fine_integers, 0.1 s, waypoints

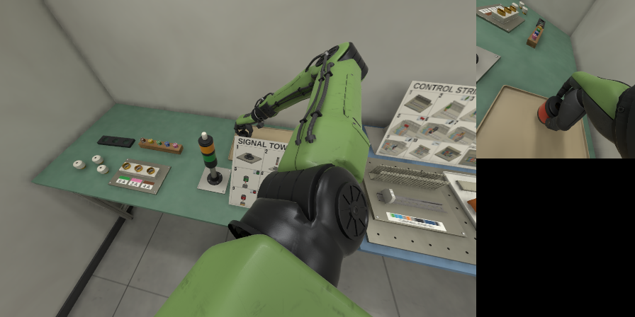R 429 -527 77, 0 1 -100, 98 18 0, 28, tips 15 17 124, 15 75 125, 6 45 63, -10 42 57. Base. Head -52 54. Camera 95 -58 663, 36 -46 -81, -79 -61 0
42882,-52738,7660,-20097,-24120,-88,2788,1517,1708,12436,1485,7485,12529,647,4506,6346,-988,4211,5667,0,0,0,-9085,9426

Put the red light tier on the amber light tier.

42882,-52738,11660,-19987,-24131,-231,1324,1602,3426,12147,1714,5901,12238,648,4510,6331,-988,4297,5576,-4,-1,-10,-9062,9419
